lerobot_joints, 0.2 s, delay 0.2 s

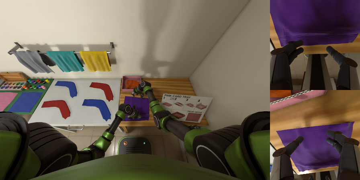R joints -14 22 61 39 -70 103, 587 -28 62, 0 0 -100, -15 -99 0, 63, tips 0 -41 146, 12 39 146, -12 39 146. L joints -28 -11 101 38 -77 106, 348 8 63, 0 0 -100, -12 -99 0, 63, tips 0 40 145, 12 -39 146, -12 -39 146. Torso joints 738. Base. Head 0 57. Camera 103 0 950, 54 0 -84, 0 -100 0
{"right_j1.pos": -14.0, "right_j2.pos": 21.8, "right_j3.pos": 61.1, "right_j4.pos": 39.1, "right_j5.pos": -70.1, "right_j6.pos": 102.9, "right_grip.pos": 50, "right_thumb_x.pos": 0.0, "right_thumb_y.pos": -40.6, "right_thumb_z.pos": 145.6, "right_index_x.pos": 11.5, "right_index_y.pos": 39.3, "right_index_z.pos": 146.4, "right_middle_x.pos": -11.5, "right_middle_y.pos": 39.0, "right_middle_z.pos": 146.3, "left_j1.pos": -27.6, "left_j2.pos": -10.7, "left_j3.pos": 100.6, "left_j4.pos": 38.1, "left_j5.pos": -76.9, "left_j6.pos": 105.9, "left_grip.pos": 50, "left_thumb_x.pos": 0.0, "left_thumb_y.pos": 40.4, "left_thumb_z.pos": 145.4, "left_index_x.pos": 11.5, "left_index_y.pos": -39.3, "left_index_z.pos": 146.4, "left_middle_x.pos": -11.5, "left_middle_y.pos": -39.3, "left_middle_z.pos": 146.5, "t1.pos": 738.1, "forward.pos": 0.0, "left.pos": 0.0, "turn_left.pos": 0.0, "pan.pos": 0.0, "tilt.pos": 57.4}

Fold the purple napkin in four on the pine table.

{"right_j1.pos": -14.8, "right_j2.pos": 23.2, "right_j3.pos": 55.1, "right_j4.pos": 40.6, "right_j5.pos": -67.2, "right_j6.pos": 99.1, "right_grip.pos": 50, "right_thumb_x.pos": 0.0, "right_thumb_y.pos": -40.9, "right_thumb_z.pos": 145.6, "right_index_x.pos": 11.5, "right_index_y.pos": 39.3, "right_index_z.pos": 146.5, "right_middle_x.pos": -11.5, "right_middle_y.pos": 39.3, "right_middle_z.pos": 146.3, "left_j1.pos": -27.3, "left_j2.pos": -11.2, "left_j3.pos": 97.4, "left_j4.pos": 38.0, "left_j5.pos": -71.5, "left_j6.pos": 106.2, "left_grip.pos": 50, "left_thumb_x.pos": 0.0, "left_thumb_y.pos": 40.7, "left_thumb_z.pos": 145.4, "left_index_x.pos": 11.5, "left_index_y.pos": -40.1, "left_index_z.pos": 146.4, "left_middle_x.pos": -11.5, "left_middle_y.pos": -40.1, "left_middle_z.pos": 146.5, "t1.pos": 738.1, "forward.pos": 0.1, "left.pos": 0.0, "turn_left.pos": 0.0, "pan.pos": 0.0, "tilt.pos": 57.4}
